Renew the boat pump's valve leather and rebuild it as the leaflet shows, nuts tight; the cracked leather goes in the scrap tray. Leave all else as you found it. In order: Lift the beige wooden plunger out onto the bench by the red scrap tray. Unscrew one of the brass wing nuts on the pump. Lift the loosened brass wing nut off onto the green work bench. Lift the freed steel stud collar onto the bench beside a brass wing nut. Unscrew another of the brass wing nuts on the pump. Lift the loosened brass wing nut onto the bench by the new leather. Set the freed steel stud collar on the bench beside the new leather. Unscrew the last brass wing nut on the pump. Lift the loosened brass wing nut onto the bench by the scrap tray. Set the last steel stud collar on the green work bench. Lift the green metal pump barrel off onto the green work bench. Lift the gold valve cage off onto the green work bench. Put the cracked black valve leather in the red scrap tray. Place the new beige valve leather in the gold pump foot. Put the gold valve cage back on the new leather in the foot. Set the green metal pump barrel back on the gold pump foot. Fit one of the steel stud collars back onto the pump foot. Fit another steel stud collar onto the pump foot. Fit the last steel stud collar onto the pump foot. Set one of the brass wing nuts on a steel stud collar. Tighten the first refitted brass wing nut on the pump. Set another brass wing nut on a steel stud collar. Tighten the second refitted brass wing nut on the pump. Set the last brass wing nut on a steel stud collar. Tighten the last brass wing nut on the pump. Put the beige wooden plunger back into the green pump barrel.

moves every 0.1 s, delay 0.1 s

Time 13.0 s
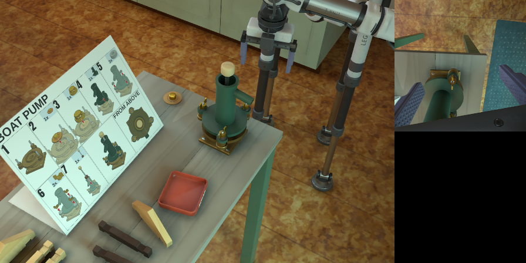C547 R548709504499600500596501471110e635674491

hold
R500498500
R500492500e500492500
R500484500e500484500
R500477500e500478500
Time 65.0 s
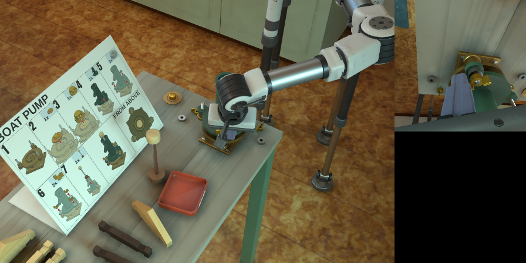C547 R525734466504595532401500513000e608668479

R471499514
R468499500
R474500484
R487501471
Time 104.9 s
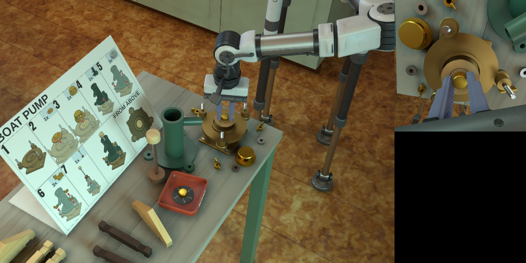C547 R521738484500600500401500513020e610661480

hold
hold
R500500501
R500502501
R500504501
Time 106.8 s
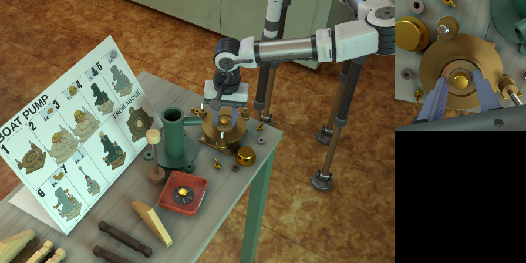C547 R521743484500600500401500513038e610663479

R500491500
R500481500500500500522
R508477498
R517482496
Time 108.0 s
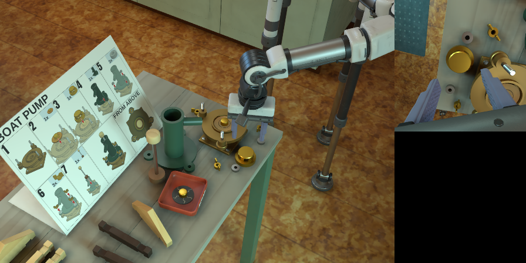C547 R535737465500600500401500513060e623660483

R499520497
R500509499
hold
hold
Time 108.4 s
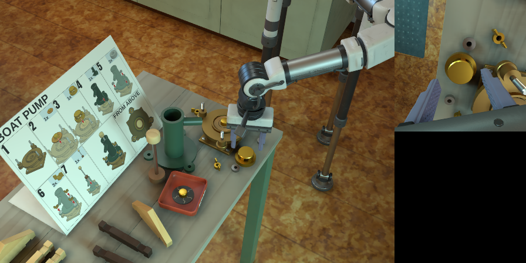C547 R535744463500600500401500513060e622664482

R500510500
R500520500
R500522500
R500516500e500513499
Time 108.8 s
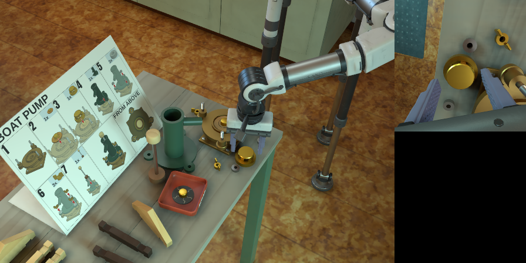C547 R535749464500600500401500513060e622666482

R500509500e499509499
hold
hold
R500500501500500500460
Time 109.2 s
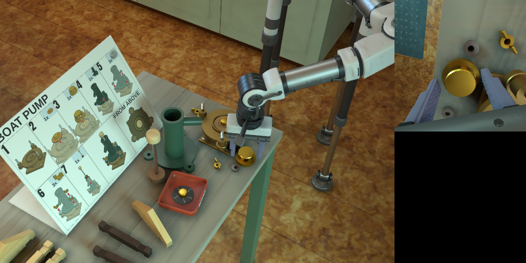C547 R535752463500600500401500513060e621669481

R500500500500500500460
R500500500500500500460
R500500500500500500460
R500500500500500500460
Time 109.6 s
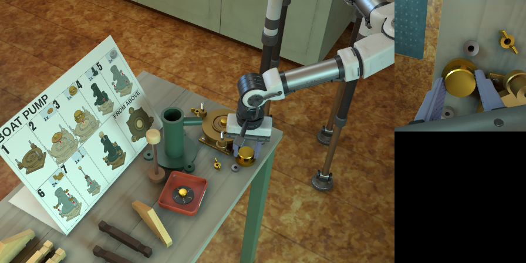C547 R535752463500600500401500513043e621670481

R500500500500500500490
R500500500500500500490
R500500500500500500490
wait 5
R500487500
R500472501
R501456503
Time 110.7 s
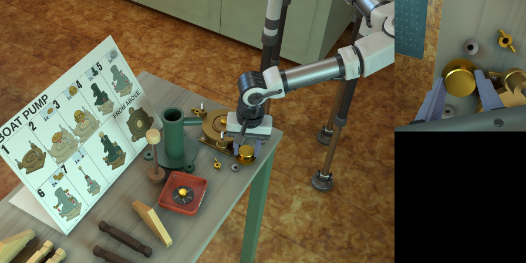C547 R535749463500600500401500513042e622669481

R501449507
R502459515
R501476524
R492489535
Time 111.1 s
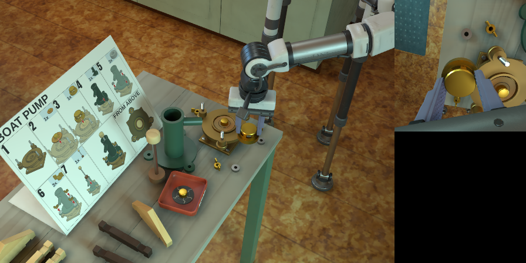C547 R536732468500600500401500513042e624659483

R480493542
R469495535
R465498521
R473507509
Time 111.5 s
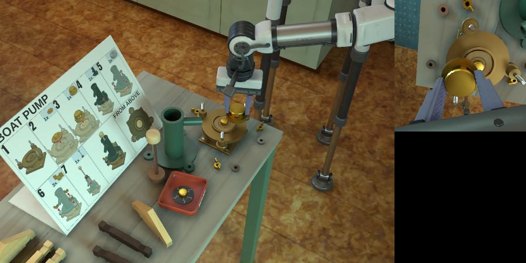C547 R527729483500600500401500513042e619655482

R485515504
R495513501
hold
R500500500
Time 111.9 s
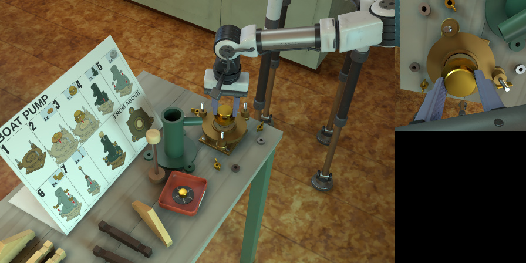C547 R521733484500600500401500513042e611658480

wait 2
R500500500
R500501500
R500504500
R500505500
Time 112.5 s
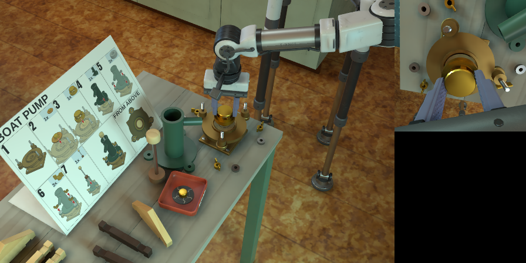C547 R521734484500600500401500513042e611658480

R500506501
R500505501
R500506500
R500506500
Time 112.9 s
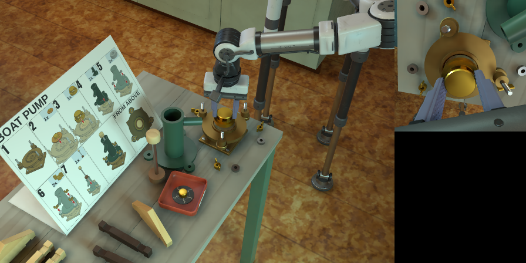C547 R521736484500600500401500513042e610659480

R500506500
R500505500
R500504500
hold
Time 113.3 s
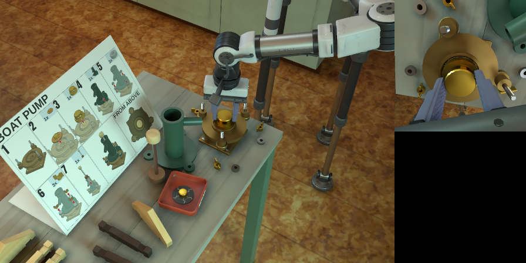C547 R521738484500600500401500513042e610660480

hold
R500501500500500500518
hold
hold
hold
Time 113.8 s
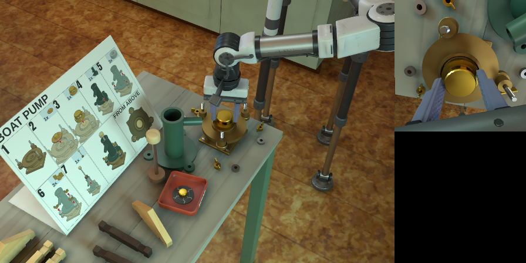C547 R521739484500600500401500513055e610661479

hold
hold
R500497500
R500487500
R498473499500498500500
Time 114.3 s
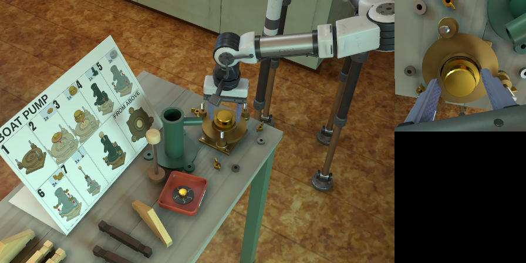C547 R521738484500600500401500513060e610661480

R491457496500494500500
R481448491500487500520
R464451484500476500500
R452462480500469500500
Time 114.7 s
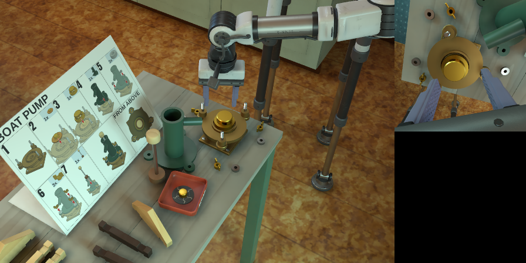C547 R516720482500600500400500500060e608653481

R454478481500471500500
R463489484499476501500
R468496486499479501500
R469500487499480500500
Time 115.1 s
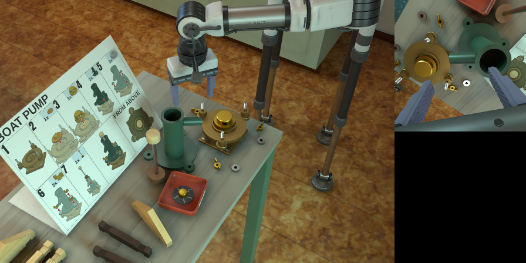C547 R498711475500600500408500461080e591648481

R471508488499481500500
R476514489499484500500
R487510493500491501500
R495504498500497501500
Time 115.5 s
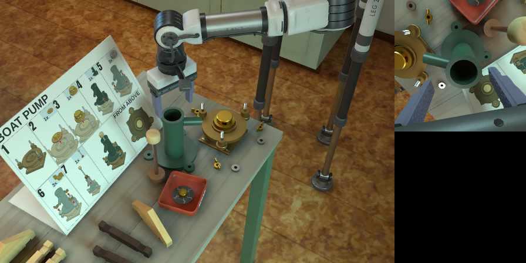C547 R487715470501600500420501440080e578650483

R500500500
hold
R500502500
R500510500
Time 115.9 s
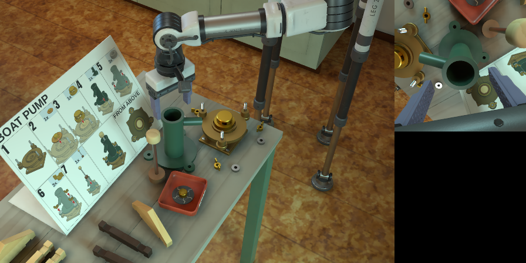C547 R487715470500600500421500439080e577651483

R500519501
R500520501
R500515500
R500508500
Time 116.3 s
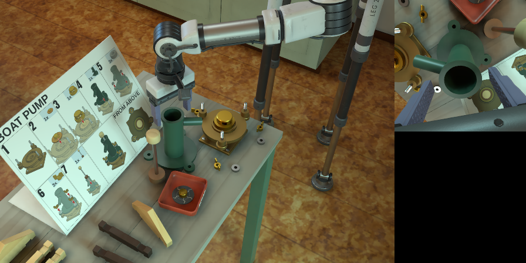C547 R487722470500600500421500439080e577653482

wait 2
R500500500500500500460
R501500500500500500460
R500500500500500500460
hold
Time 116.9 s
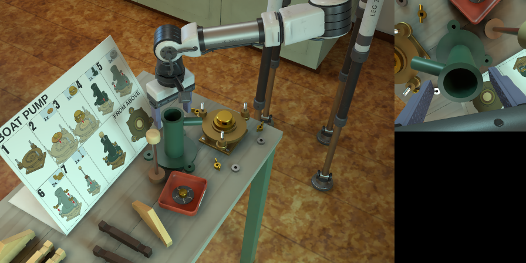C547 R487723470500600500421500439080e577654482

R500500500500500500460
R501500500500500500490
R500500500500500500490
R500500500500500500490
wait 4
R501488500e501497500
R501474500e502492501
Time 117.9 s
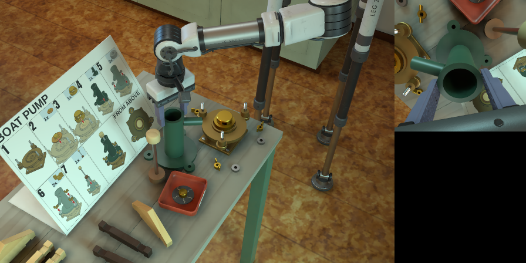C547 R487723470500600500421500439060e577654482

R502458501500502500500e504483503
R506449503500504500500
R511447505499507500500
R516450507499511500500
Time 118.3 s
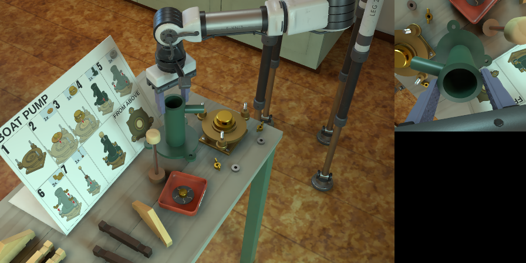C547 R488709470500600501419501441060e578649483

R524457511500516500500
R532465514500520500500
R539477517500525500500
R543487519500528500500
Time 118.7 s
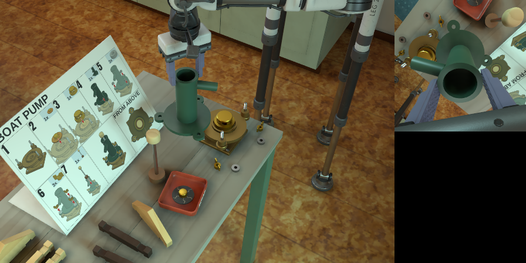C547 R498692475500600500408500460060e588640484

R545498520501529500500
R544507519501528500500
R534515514501522499500
R521518510500514499500
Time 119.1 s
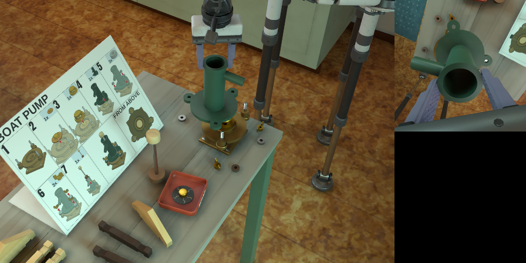C547 R516691482499600500400499499060e607640484

R509513505500506500500
hold
hold
hold
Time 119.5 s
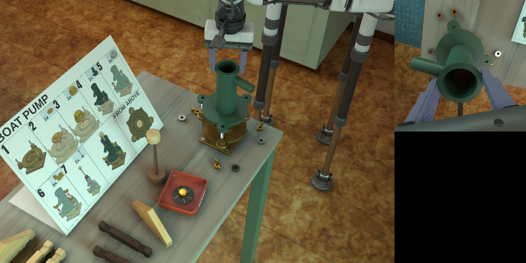C547 R521696485500600500401500512060e612643484

hold
R500499500500501500500
R500500500
R500502500
R500503500
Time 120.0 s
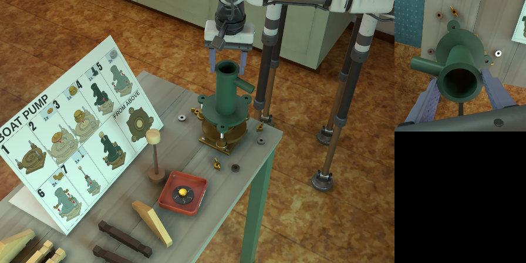C547 R521697485500600500401500513060e612643484

R501503500
R501503501
R500504501
R500504500
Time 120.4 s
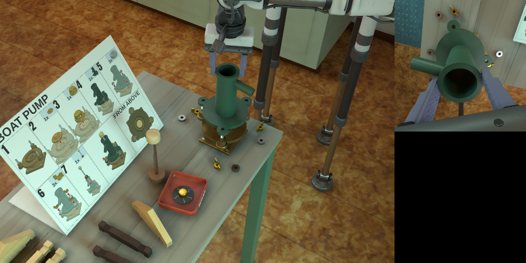C547 R521699485500600500401500513060e613644484

R500504500
R500503500
R500503500
R500503500
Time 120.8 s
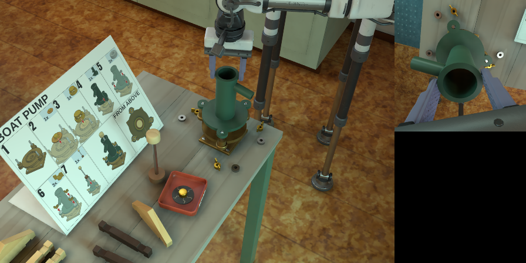C547 R521702485500600500401500513060e612645483

R501504501e500507498
R500504501e500507498
R500504500e500504499
R500503500e500501500
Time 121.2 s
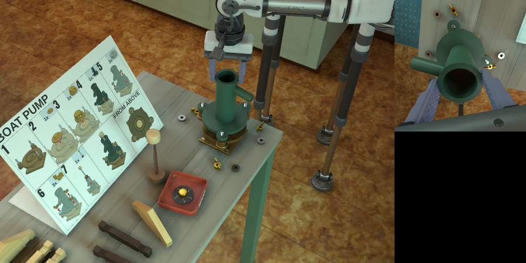C547 R521704485500600500401500513060e613648483

R501503500e500501500
R501504501
R500504501
R500502500
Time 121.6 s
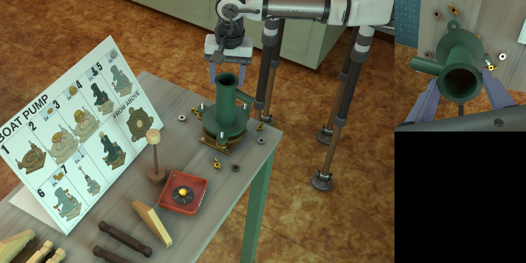C547 R521707485500600500401500513060e613649482

R500497500
hold
hold
hold
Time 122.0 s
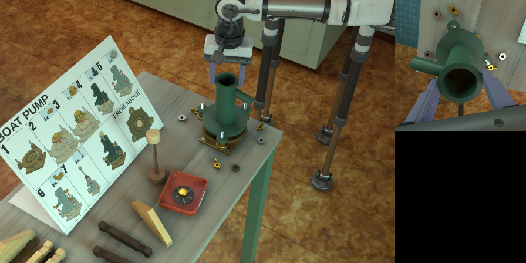C547 R521707485500600500401500513060e613648482

hold
R500498500
R500500500500500500520
hold
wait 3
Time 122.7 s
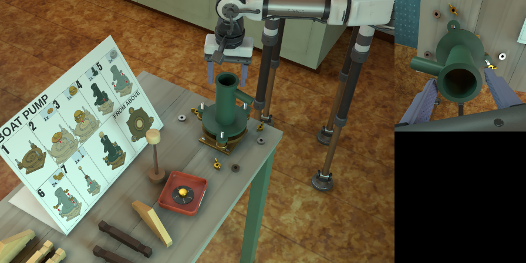C547 R521706485500600500401500513076e613648482

hold
R500495500
R500485500
R500474498
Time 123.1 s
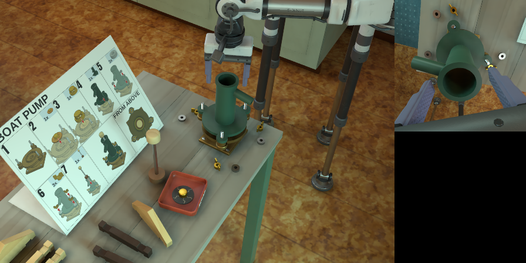C547 R521705485500600500401500513080e613648482

R502466494501500500500
R503472486502500500460
R505489476503500499460
R506504474503500499460
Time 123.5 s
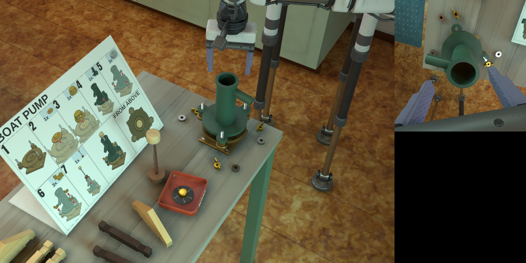C547 R522694481500600502401499513080e613643484

R505510479502500499500
R504515480502500500460
R505525475503500500473
R507539469503500499500
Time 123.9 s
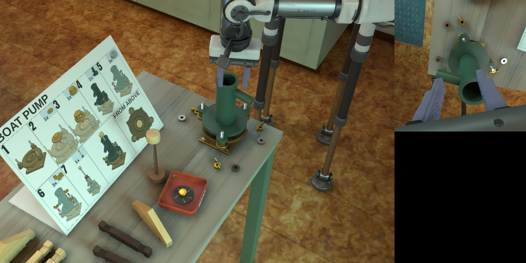C547 R524699471501600506401500513040e613647483

R508550469503501499500
R507556473503501500500
R505560478502500500500
R504562483501500500500e498535496
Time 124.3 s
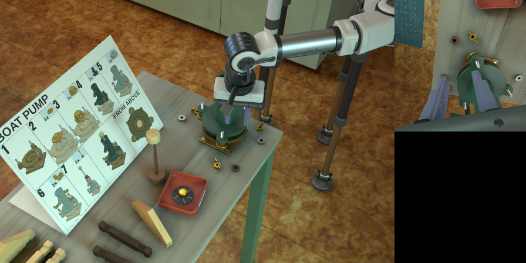C547 R527720459501599511401500513034e613658480

R503563489501500500500e497536497
R502556494
R500543497
R500527499
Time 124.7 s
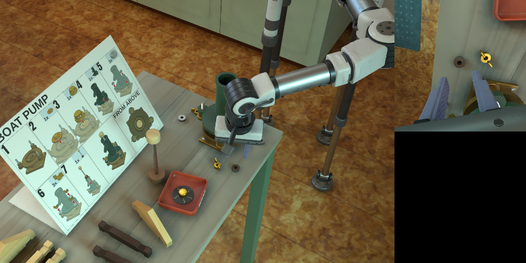C547 R528744455502599513401500513034e612672479

R500512500
hold
hold
hold
hold
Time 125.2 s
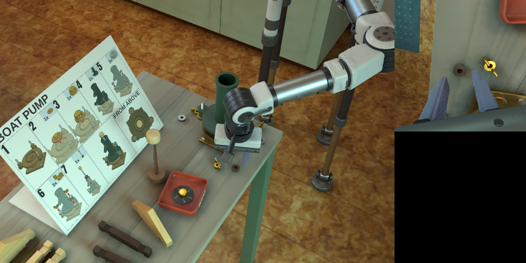C547 R528749455502599512401500513034e611675479

R500508500
R501516500
R501519500
R500514500
R500508500
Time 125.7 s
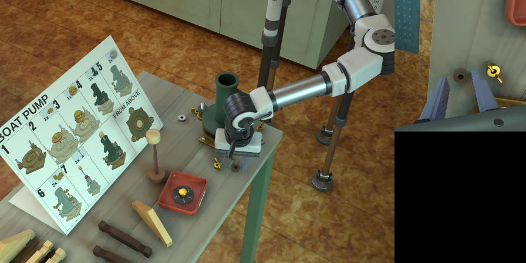C547 R528754455502599512401500513034e611678479

hold
hold
R500500500500500500466
hold
